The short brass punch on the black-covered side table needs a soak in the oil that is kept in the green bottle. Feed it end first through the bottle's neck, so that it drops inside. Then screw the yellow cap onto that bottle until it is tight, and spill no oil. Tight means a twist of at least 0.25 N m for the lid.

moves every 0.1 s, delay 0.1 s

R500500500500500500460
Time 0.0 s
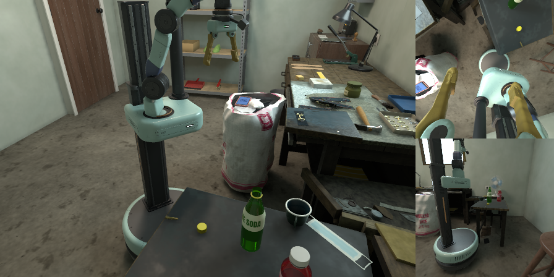C530 R510553464500600500416500446100e467521466

R503503497500501500460
R508509492500502500460
R514518483500503500500
R520527473500505500500
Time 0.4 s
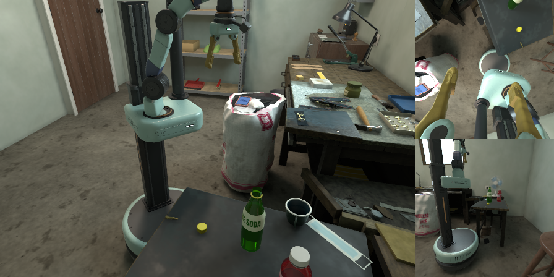C530 R513556461500600500415500448100e468521466

R522535465499507500462
R520540461499508499500
R515542458499508499500
R510543457499507499500
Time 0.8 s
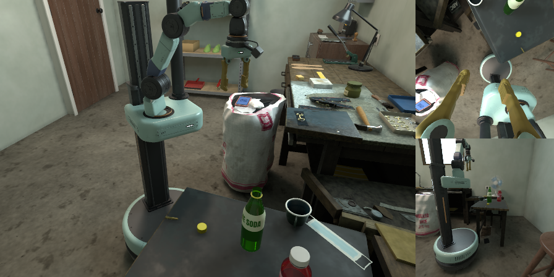C530 R522572447499600501410500457056e474524461

R504544457499507499500
R499545458499508499500
R493545459499508499500
R488545460498508500500
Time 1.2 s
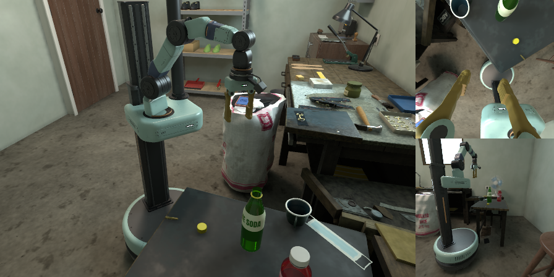C530 R524591429500600501405500467056e479528453

R484545462498507500500
R480546464499507499500
R475546467499508499500
R470546470498508500500
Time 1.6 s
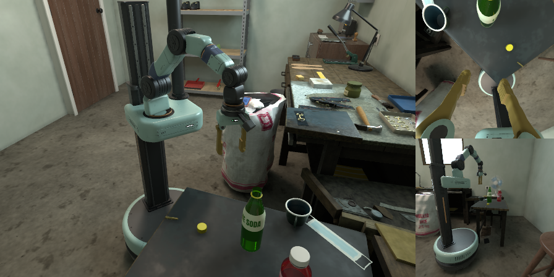C530 R517611412500600501402501478056e481533444

R467545474498508501500
R464545478499508500500
R461544483499508500500
R458543487499507500500
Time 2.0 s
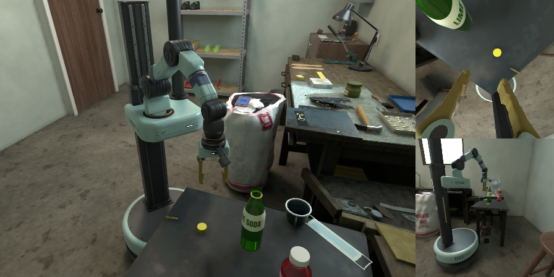C530 R503631401501600501400501490056e479539434

R456542493499508501500
R454542498499508501500
R455540503499508501500
R457536508499508501500
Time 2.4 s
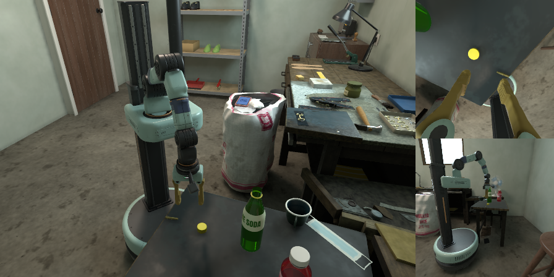C530 R484650398501600501400501502056e473547424

R465528509499506501500
R476519508499504501500
R487510505500503501500
R495503502
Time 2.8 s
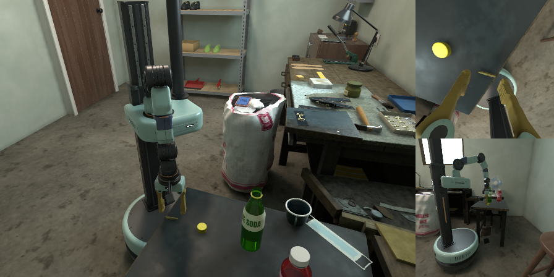C530 R471660401500600500401500510056e466553418

hold
R500500500
hold
hold
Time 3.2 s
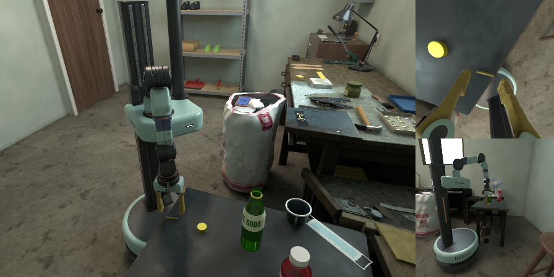C530 R470661402500600500401500511056e466554418

R500501500499500500497
R499505500
R499511501500501500500
R499516501
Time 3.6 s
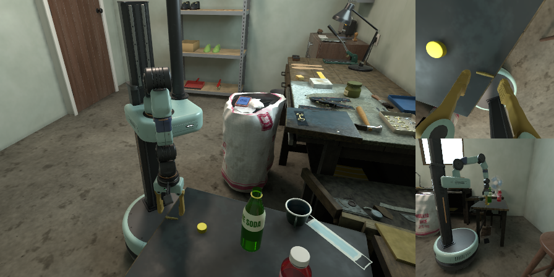C530 R470662402500600500401500511056e466555418

R500518501500501499500
R501515501
R503509499
R508504498
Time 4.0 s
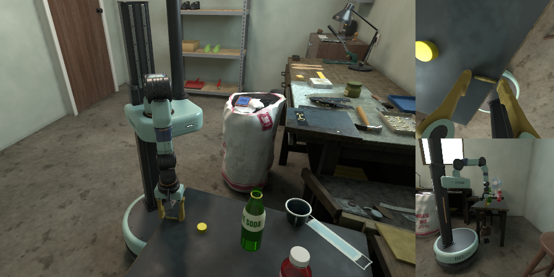C530 R470669402501600500401501512053e466561416

R511501498
R512500498
R511500499
R507502499
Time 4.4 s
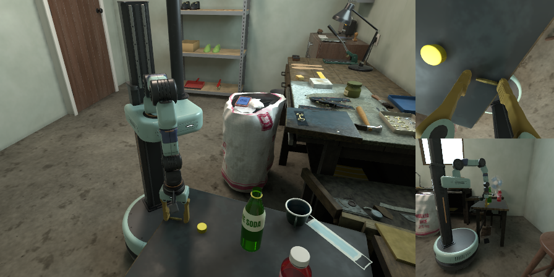C530 R475670401500600500401500512053e469562416

R502503499
R500503500
R499503500
R499503500500500500500
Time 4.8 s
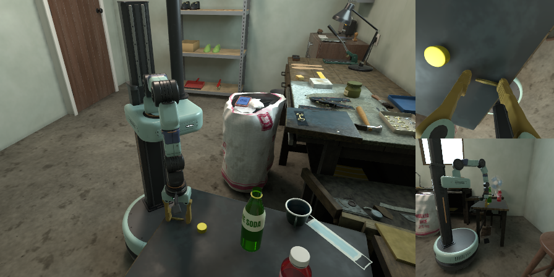C530 R476671401500600500401500512053e470563416

hold
hold
R499503500500500500490
R499503501500500500490
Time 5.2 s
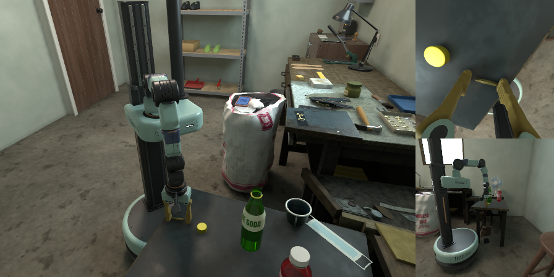C530 R476671401500600500401500512053e470563416

R499503501500500500490
hold
R500503500500500500493
hold
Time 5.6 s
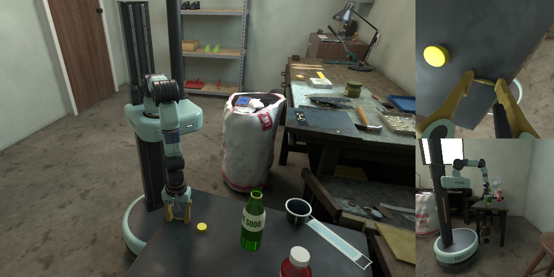C530 R476671401500600499401500512044e470563416

hold
hold
hold
hold
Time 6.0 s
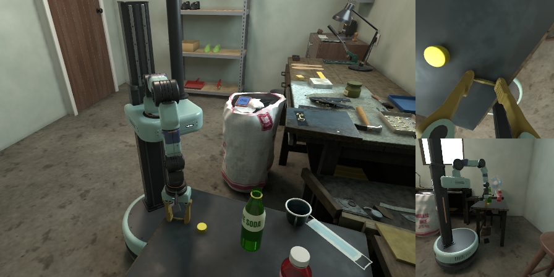C530 R476671401500600499401500512043e470563416

hold
R499502500
R499500500
R500496500
R501491500
R504487497500501500500
R509486493500503500500
